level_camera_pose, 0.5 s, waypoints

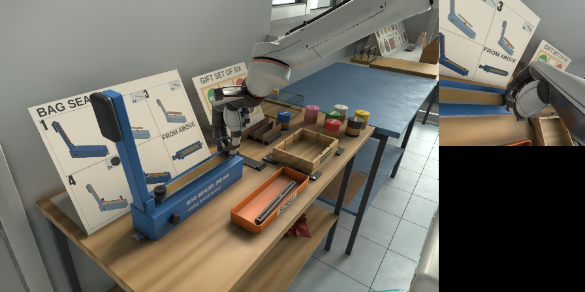R 30 422 755, -1 100 0, -45 0 89, 14, tips 17 43 176, 35 79 178, 8 79 177, -15 61 79, -31 60 72. Camera 1222, 1 49 87, 100 -2 0
R508605439499600500455500589014t500500500i500500500m500500500r500500500l500500500

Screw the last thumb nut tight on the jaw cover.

R507606439500600500470500595000t509522494i496489496m499490496r500501500l501499500
